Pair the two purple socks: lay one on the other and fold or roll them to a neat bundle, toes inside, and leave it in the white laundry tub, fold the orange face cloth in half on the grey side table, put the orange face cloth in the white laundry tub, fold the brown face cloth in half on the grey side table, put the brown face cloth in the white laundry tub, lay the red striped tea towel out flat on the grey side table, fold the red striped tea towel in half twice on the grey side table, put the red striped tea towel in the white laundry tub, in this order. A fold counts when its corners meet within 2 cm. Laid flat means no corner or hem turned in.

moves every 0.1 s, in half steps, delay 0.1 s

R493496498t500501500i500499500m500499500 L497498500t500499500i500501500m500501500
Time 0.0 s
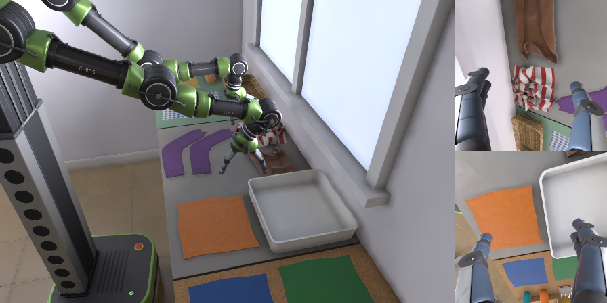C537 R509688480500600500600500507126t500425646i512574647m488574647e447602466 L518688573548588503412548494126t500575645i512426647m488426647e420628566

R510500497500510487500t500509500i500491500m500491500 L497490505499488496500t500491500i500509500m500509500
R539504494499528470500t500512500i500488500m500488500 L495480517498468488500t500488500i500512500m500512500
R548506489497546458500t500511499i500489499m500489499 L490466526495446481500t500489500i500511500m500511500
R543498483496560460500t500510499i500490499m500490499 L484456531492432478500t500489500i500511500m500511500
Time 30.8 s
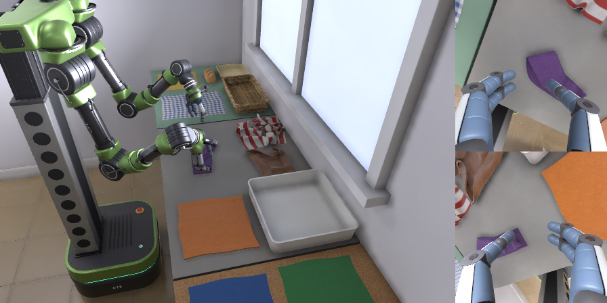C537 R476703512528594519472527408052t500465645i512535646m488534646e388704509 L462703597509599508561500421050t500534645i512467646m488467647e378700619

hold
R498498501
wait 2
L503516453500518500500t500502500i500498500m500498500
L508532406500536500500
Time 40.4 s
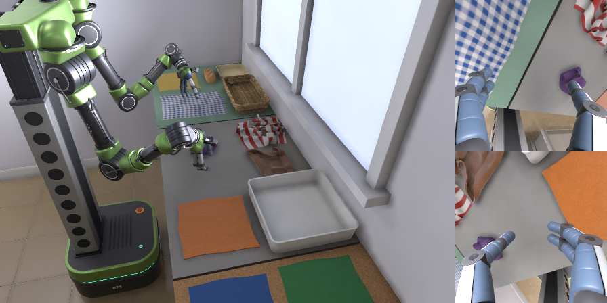C537 R476703512529594519472527408052t500465645i512535646m488534646e388704509 L449704651520595477555470422122t500570646i512431647m488431647e366703640

hold
hold
hold
L497498500 B500498500
B500493500
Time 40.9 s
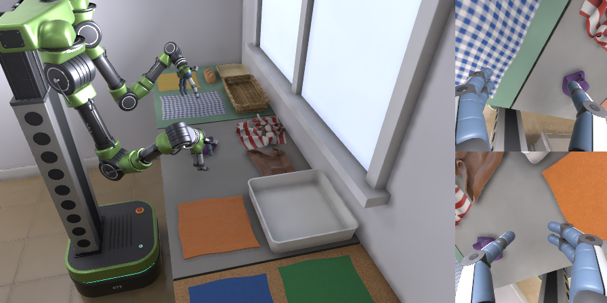C537 R476703512528594519472527408052t500465645i512535646m488534646e388704509 L449703653519596480557473422122t500570646i512431647m488431647e367702640

B500485500
B500476501
R499502493500500500500 B500467501
B501459501
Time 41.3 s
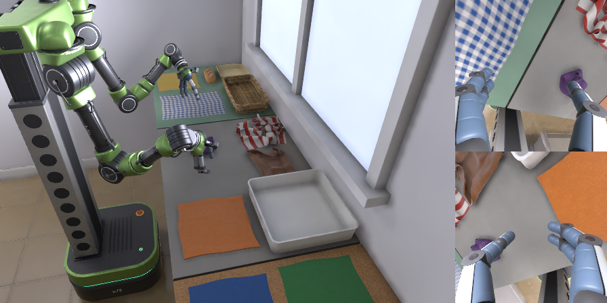C537 R477703506529594519472527408052t500465645i512535646m488534646e389704504 L450703647519596480557472423122t500570646i512431647m488431647e368702635

B501452500
B500446501
B500441501
B501436501
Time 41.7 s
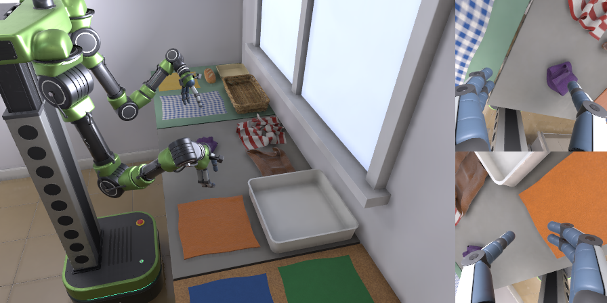C537 R482703486528594519472527408052t500465645i512535646m488534646e393704485 L454704627519596480557473423122t500570646i512431647m488431647e372702616

B501431501
B500428501
B500426501
B501426501
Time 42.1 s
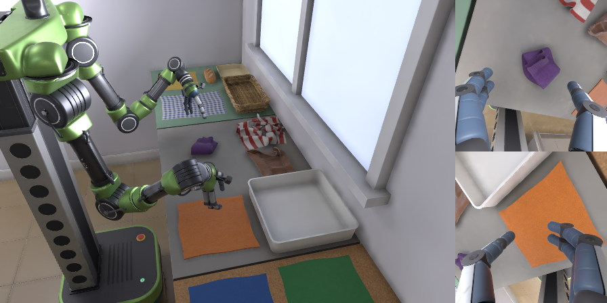C537 R489703459528594519472527408052t500465645i512535646m488534646e400704459 L460703599519596480557473423122t500570646i512431647m488431647e378702589

B501425501
R498498501 B501426501
B500428501
B500431501
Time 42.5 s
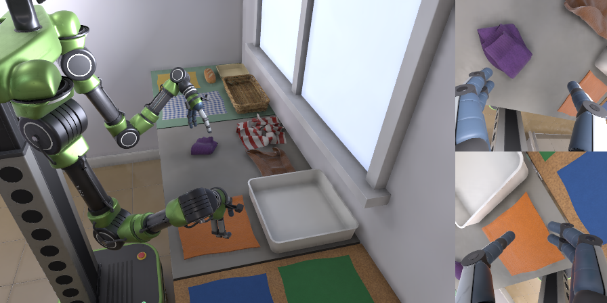C537 R496703429528594519473527408052t500465645i512535646m488534646e407704429 L467703569519596480557473423122t500570646i512431647m488431647e385702559

B500435501
B501440501
B501446501
B500452500
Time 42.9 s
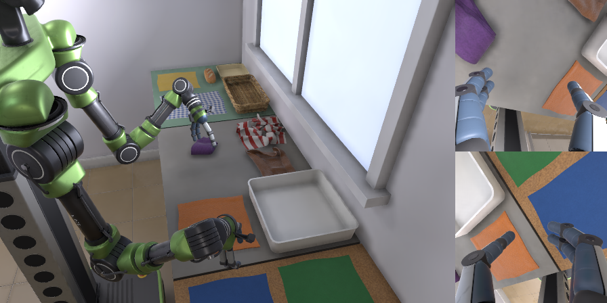C537 R502703403528594519473527408052t500465645i512535646m488534646e413704402 L473703544520596481558473423122t500570646i512431647m488431647e391702533

B500459500
B500466500
B501474501
B500483501
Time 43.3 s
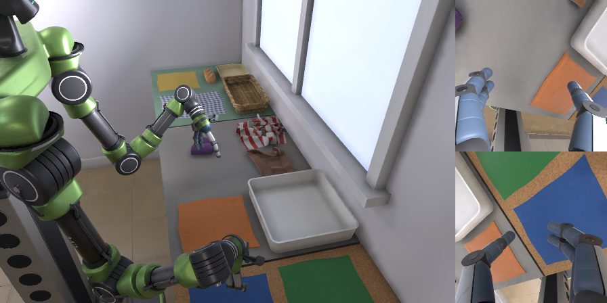C537 R506703388528594519473527408052t500465645i512535646m488534646e417704385 L477703528520596481558473423122t500570646i512431647m488431647e395702516

B500492500
hold
hold
hold
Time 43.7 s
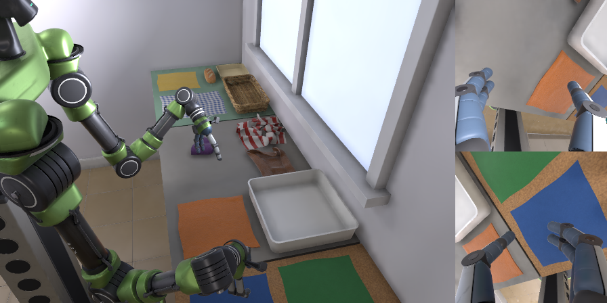C537 R507703385528594519473527408052t500465645i512535646m488534646e418704381 L477703525520596481558473423122t500570646i512431647m488431647e396702511

hold
hold
L492506538503478503500t500504500i500496500m500496500
L485514577503456507500
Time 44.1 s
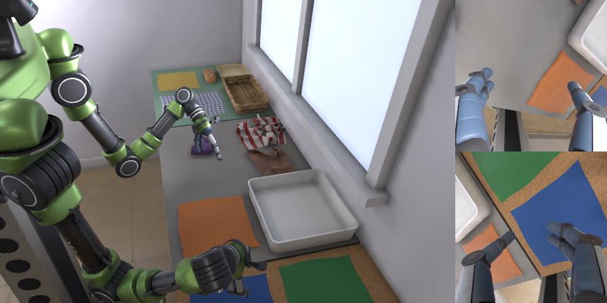C537 R507703385528594519473527408052t500465645i512535646m488534646e418704381 L477703525520596481558473423123t500570646i512431647m488431647e396702511

L479520610504438512500
L478520619504434512500
L479522620506432511500
L479522620507432512500
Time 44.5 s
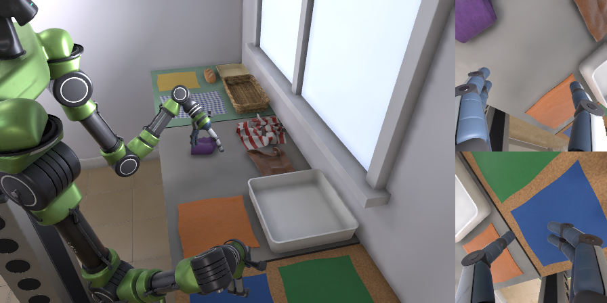C537 R507703385528594519473527408052t500465645i512535646m488534646e418704381 L474707543519598489581478446126t500574646i512427647m488427647e393703513

L479526617507436512500
L480530612507442515500
L482538605505452516500
L485544599504460517500
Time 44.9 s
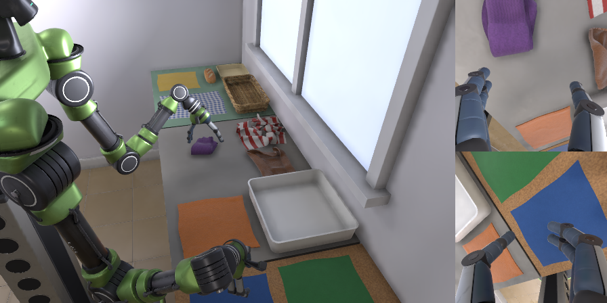C537 R507703385528594519473527408052t500465645i512535646m488534646e418704381 L471711562513599497597486478126t500574646i512427647m488427647e393702516

L487546588502468519500
L488544577501476517500
L490534557501482514500
L492524540502488509500
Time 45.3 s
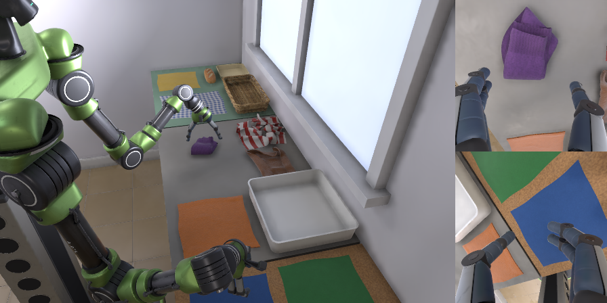C537 R507703385528594519473527408052t500465645i512535646m488534646e418704381 L469719577503600499600497496126t500574646i512427647m488427647e395700521

L494512521
L496506508
L498500501
hold
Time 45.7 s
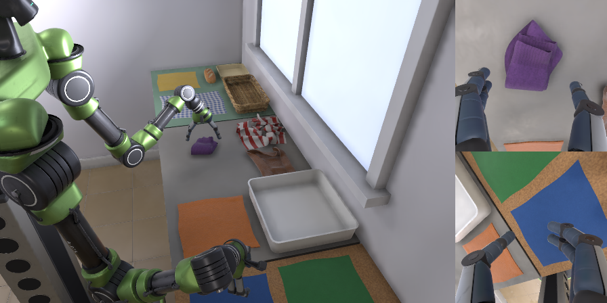C537 R507703385528594519473527408052t500465645i512535646m488534646e418704381 L468722581500600500600500500126t500574646i512427647m488427647e396700523

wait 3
L499498498
hold
hold
L499526498
L499552498
L499572498
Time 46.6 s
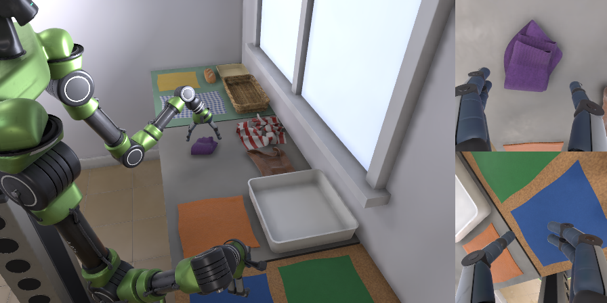C537 R507703385528594519473527408052t500465645i512535646m488534646e418704381 L468722581500600500600500500126t500574646i512427647m488427647e396700522

L499572498
L499558498
L497540500
L497520500
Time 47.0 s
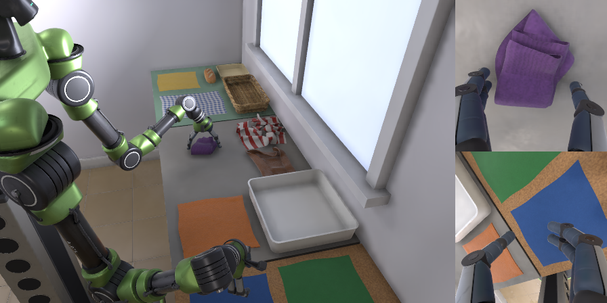C537 R507703385528594519473527408052t500465645i512535646m488534646e418704381 L468735581500600500600500500126t500574646i512427647m488427647e394701520

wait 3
Lt500496500i500505500m500504500
hold
Lt500496500i500504500m500504500
Lt500496500i500504500m500504500
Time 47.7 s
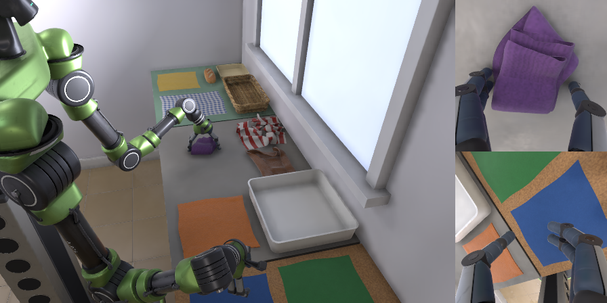C537 R507703385528594519473527408052t500465645i512535646m488534646e418704381 L468737581500600500600500500122t500570646i512432647m488431647e393701519

Lt500496500i500504500
Lt500496499i500504499m500503499
Lt500496499i500504499m500503499
Lt500496500i500504500m500504500
Lt500495500i500506500m500505500
Lt500495500i500506500m500505500
Lt500495500i500505500m500504500
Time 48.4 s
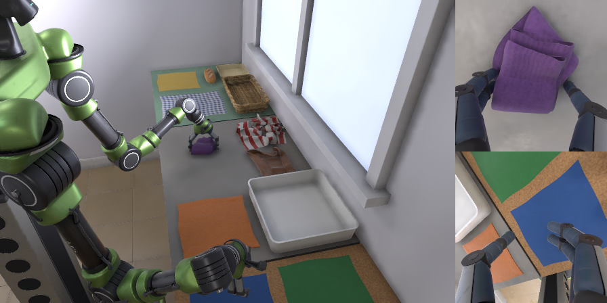C537 R507703385528594519473527408052t500465645i512535646m488534646e418704381 L468737581500600500600500500106t500562646i512440647m488439647e393701519

Lt500495500i500506500m500505500
Lt500495500i500506500m500505500
Lt500495500i500506500m500505500
Lt500495500i500506500m500505500
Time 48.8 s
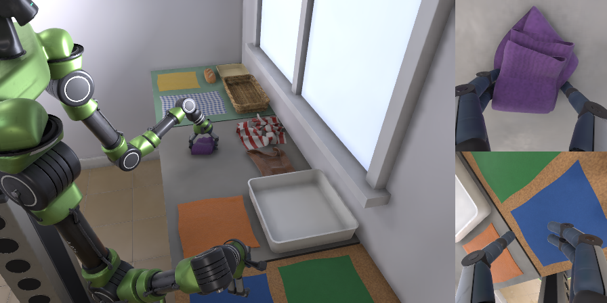C537 R507703385528594519473527408052t500465645i512535646m488534646e418704381 L468737581500600500600500500093t500556645i512448646m488444647e393701519

Lt500495500i500506500m500505500
Lt500495500i500506500m500505500
Lt500495500i500506500m500505500
Lt500495500i500505500m500505500
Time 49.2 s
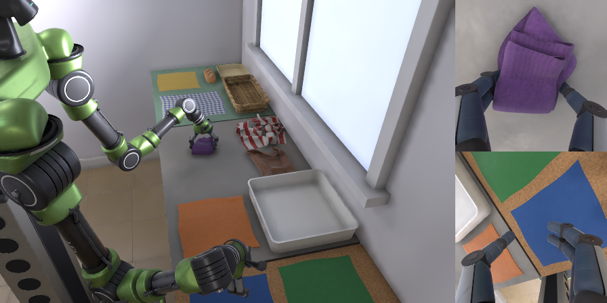C537 R507703385528594519473527408052t500465645i512535646m488534646e418704381 L468737581500600500600500500081t500550645i512454646m488450647e393701519

Lt500495500i500505500m500505500
Lt500495500i500505500m500505500
Lt500495500i500505500m500505500
Lt500495500i500505500m500505500
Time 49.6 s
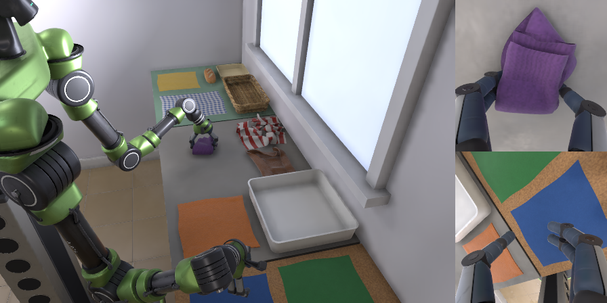C537 R507703385528594519473527408052t500465645i512535646m488534646e418704381 L468737581500600500600500500069t500544645i512460646m488456647e393701519

Lt500495500i500505500m500505500
Lt500495500i500505500m500505500
Lt500495500i500505500m500505500
Lt500495500i500505500m500505500
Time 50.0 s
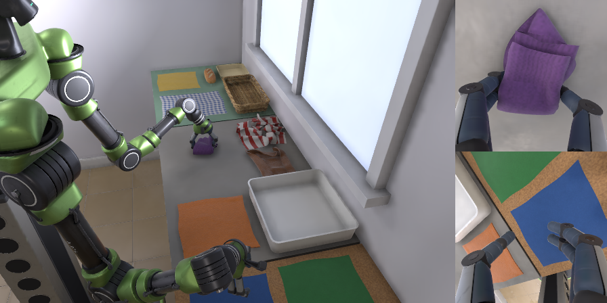C537 R507703385528594519473527408052t500465645i512535646m488534646e418704381 L468737581500600500600500500059t500538645i512465646m488461647e393701519

Lt500495500i500505500m500505500
Lt500495500i500505500m500505500
Lt500495500i500505500m500505500
Lt500495500i500505500m500505500
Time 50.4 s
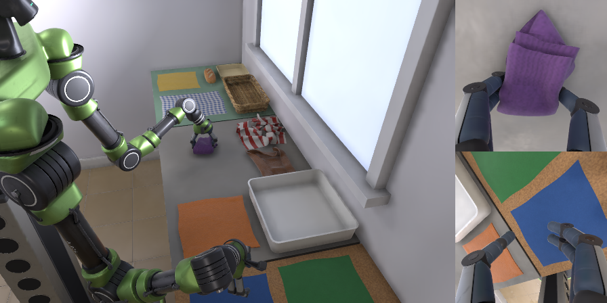C537 R507703385528594519473527408052t500465645i512535646m488534646e418704381 L468737581500600500600500500048t500533646i512470647m488466647e393701519

Lt500495500i500505500m500505500
Lt500495500i500505500m500505500
Lt500495500i500505500m500505500
Lt500495500i500505500m500505500
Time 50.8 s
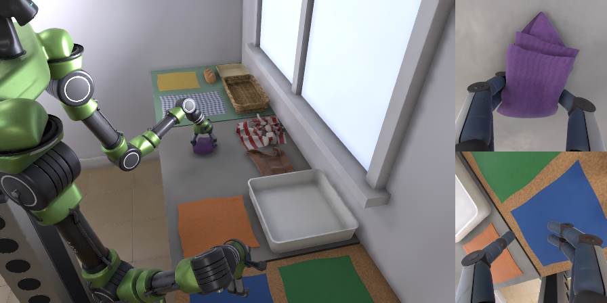C537 R507703385528594519473527408052t500465645i512535646m488534646e418704381 L468737581500600500600500500038t500528646i512475647m488471647e393701519

Lt500494500i500505500m500506500
Lt500494500i500505500m500506500
Lt500494500i500505500m500506500
Lt500494500i500506500m500506500
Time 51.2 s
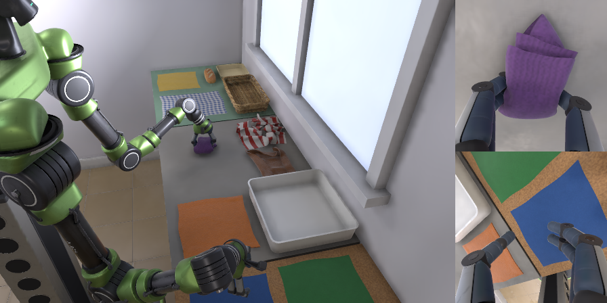C537 R507703385528594519473527408052t500465645i512535646m488534646e418704381 L468737581500600500600500500028t500523646i512480647m488476647e393701519

Lt500493499i500506499m500507499
Lt500493499i500507499m500507499
Lt500493499i500507499m500507499
Lt500494500
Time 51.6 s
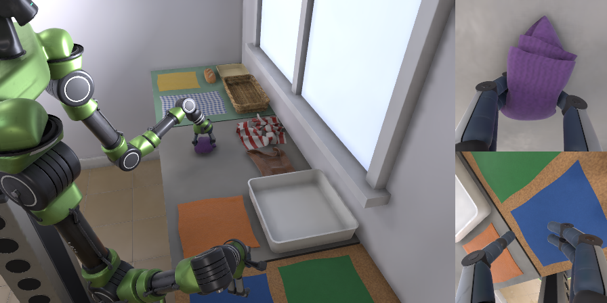C537 R507703385528594519473527408052t500465645i512535646m488534646e418704381 L468737581500600500600500500018t500517646i512484647m488481647e393701519

Lt500499500i500506500m500506500
Lt500499499i500507499m500506499
Li500507499m500507499
Li500508499m500508499
Li500508499
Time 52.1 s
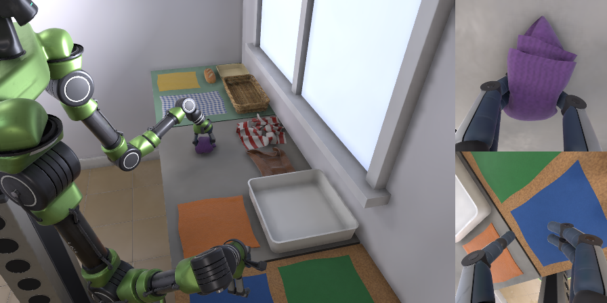C537 R507703385528594519473527408052t500465645i512535646m488534646e418704381 L468737581500600500600500500015t500518647i512488648m488485648e393701519

Li500503499m500508499
Lm500508499
Lt500494498i500506498m500505498
Lt500488496i500511496m500509496
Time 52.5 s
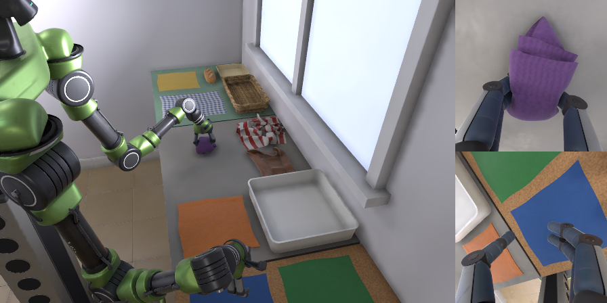C537 R507703385528594519473527408052t500465645i512535646m488534646e418704381 L468736581500600500600500500013t500519647i512490648m488489648e393701519

Lt500483493i500515494m500513494
Lt500482492i500516493m500514493
L499492498m500513494
L499476498
L499460498
L499450498
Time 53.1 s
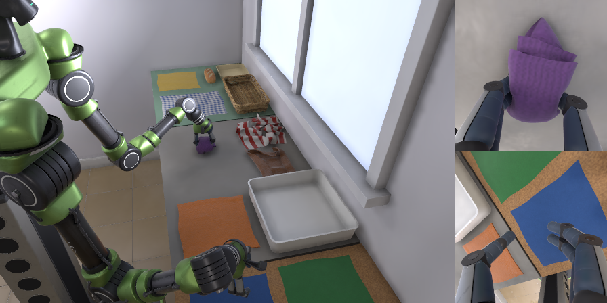C537 R507703385528594519473527408052t500465645i512535646m488534646e418704381 L468736581500600500600500500009t500517645i512492647m488490647e393701519

L499450498
L497456500
L498466501
hold
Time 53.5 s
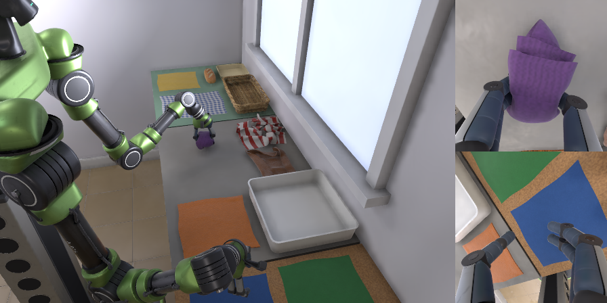C537 R507703385528594519473527408052t500465645i512535646m488534646e418704381 L468728580500600500600500500009t500517645i512492647m488490647e395701521

hold
L499496498
hold
hold
L513466487500502500500
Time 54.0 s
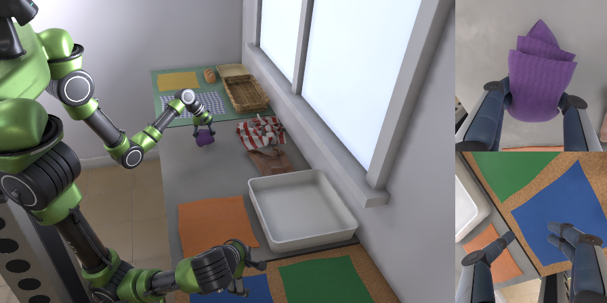C537 R507703385528594519473527408052t500465645i512535646m488534646e418704381 L468725581500600500600500500009t500517645i512492647m488490647e395700521

L528434475500506500500
L542408466500508500500
L545402461500510500500
L550404457500510500500
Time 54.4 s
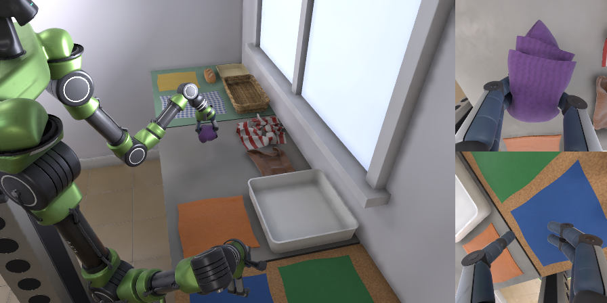C537 R507703385528594519473527408052t500465645i512535646m488534646e418704381 L473715577500600500600500497009t500517645i512492647m488490647e399699523

L553410452499510498500
L562424440500510497500
L572440426501508494500
L585458411501510492500
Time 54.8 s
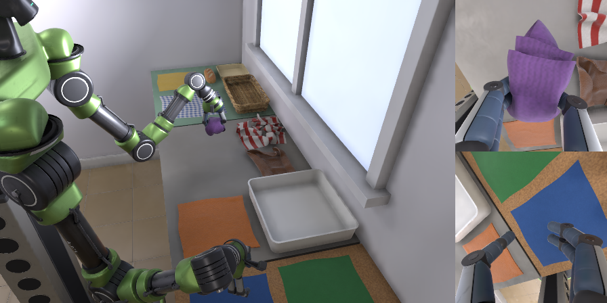C537 R507703385528594519473527408052t500465645i512535646m488534646e418704381 L481703570501600500600499492009t500517645i512492647m488490647e408695525

L596470402501510489500
L601480395501510489500
L602482391500508487500
L601482393500508487500
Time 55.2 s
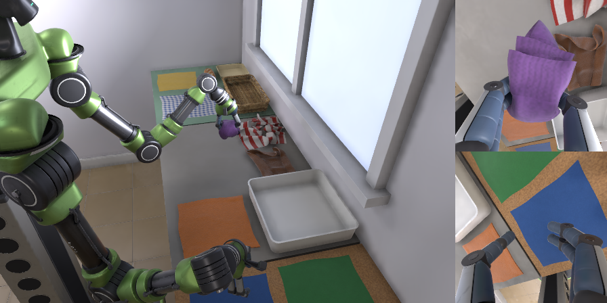C537 R507703385528594519473527408052t500465645i512535646m488534646e418704381 L499696552506600501599494486009t500517645i512492647m488491647e415692521

L601482393501510486500
L601482393503510487500
L601482393503510487500
L601484393501508486500
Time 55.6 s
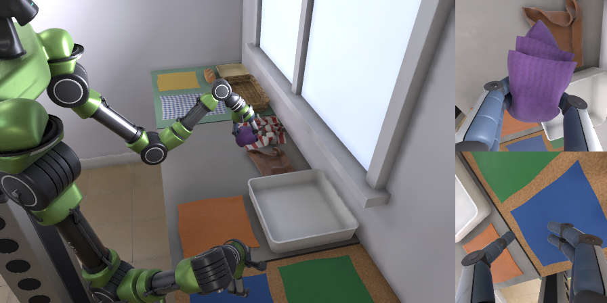C537 R507703385528594519473527408052t500465645i512535646m488534646e418704381 L517694534513599502597488481009t500517645i512492647m488491647e423689515

L602484394501510486500i500514494
L601488400501510486500
L602494407501510486500
L603504417502510483500
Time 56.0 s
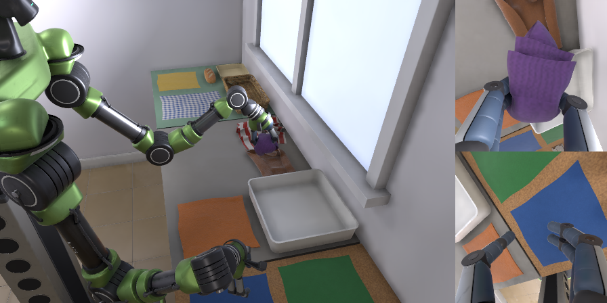C537 R507703385528594519473527408052t500465645i512535646m488534646e418704381 L534692517520598502595481475009t500517645i512492647m488491646e432684508

L604512426502512480500
L604520434502512480500
L599526441502512480500
L589538448501510482500
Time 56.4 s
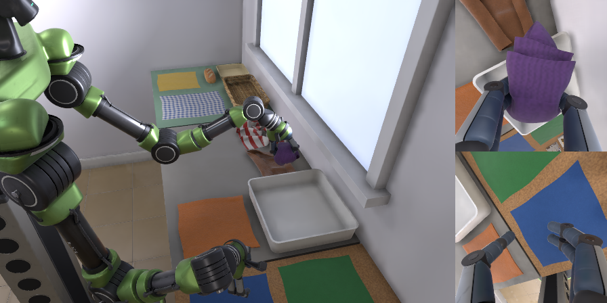C537 R507703385528594519473527408052t500465645i512535646m488534646e418704381 L552694504529596502591473469008t500517645i512492647m488491646e439678502

L578552457502508483500
L563570470501506486500
L548584479500504487500
L535590482500504487500
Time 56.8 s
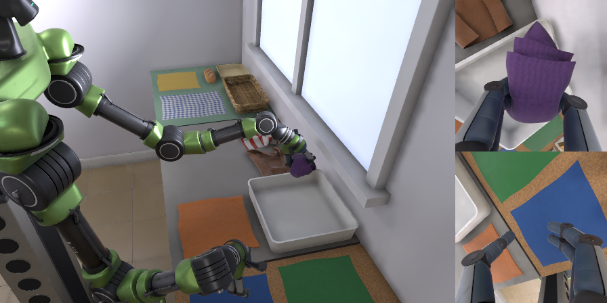C537 R507703385528594519473527408052t500465645i512535646m488534646e418704381 L566703497536593501587466465008t500517645i512492647m488491646e444673499

L523590481500502484500
L515582477502502483500
L507574474503502482500
L504566471504504479500
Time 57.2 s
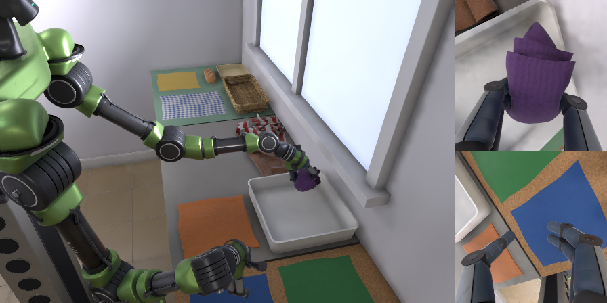C537 R507703385528594519473527408052t500465645i512535646m488534646e418704381 L571718493544590501584460463008t500517645i512493647m488491646e445672497

L502560470505504478500
L500552474507504477500
L498544481505504478500
L497532487505504481500
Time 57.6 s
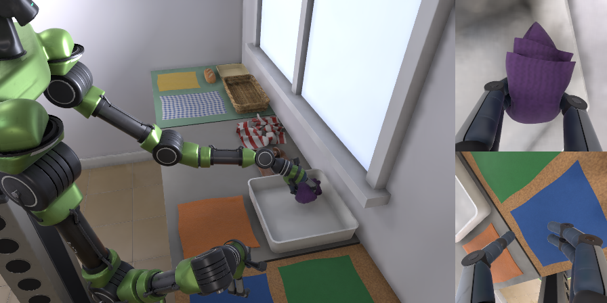C537 R507703385528594519473527408052t500465645i512535646m488534646e418704381 L572728488554584502577451460008t500517645i512493647m488491646e443675495

L497520493
L497510497502502493500
hold
L497498500500500497500
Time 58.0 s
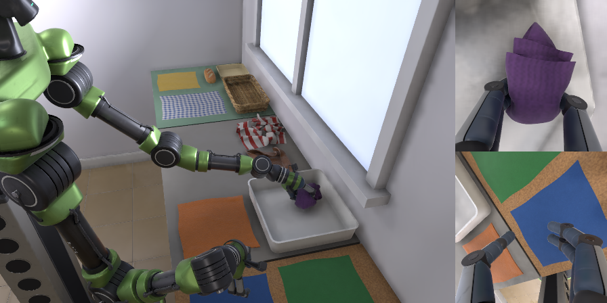C537 R507703385528594519473527408052t500465645i512535646m488534646e418704381 L572732487560580503573447458008t500517645i512493647m488491646e441676494

hold
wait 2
Lt500484494
Lt500495498i500501499m500500499
Lt500519502i500477502m500475503
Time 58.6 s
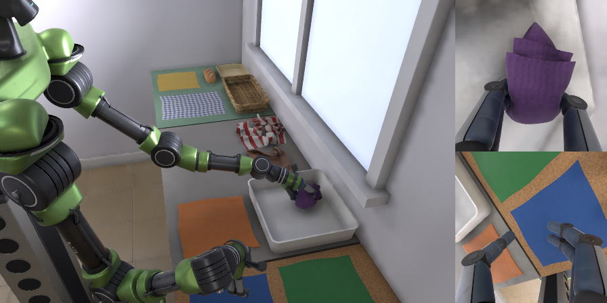C537 R507703385528594519473527408052t500465645i512535646m488534646e418704381 L572732486560580503573446458008t500517645i512493647m488492646e441676494

Lt500533501i500461501m500461502
Lt500536500i500456498m500457499
Lt500525498i500470497
Lm500472497
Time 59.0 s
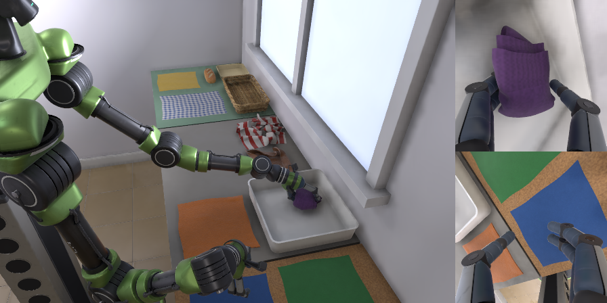C537 R507703385528594519473527408052t500465645i512535646m488534646e418704381 L573731486561579503573446458067t500546647i512459649m488466648e442676494

L491508502t500504499i500493499m500473496
Li500495499m500472496
Li500495500m500471496
Lm500470496
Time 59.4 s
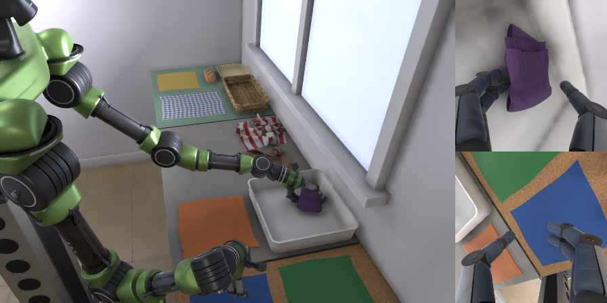C537 R507703385528594519473527408052t500465645i512535646m488534646e418704381 L573730486561579503573446458090t500557645i512445647m488455646e442676494

Lm500469495
Lm500468494
Lm500467493
Li500500499m500466493
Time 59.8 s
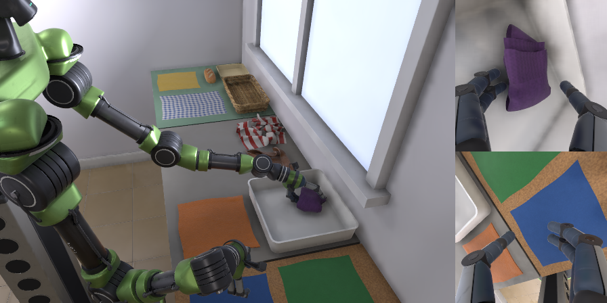C537 R507703385528594519473527408052t500465645i512535646m488534646e418704381 L573729486561579503573446458093t500557645i512442647m488452646e442675494

Li500501500m500465493
Li500502500m500465492
L487516503m500465492
L487514503m500465491
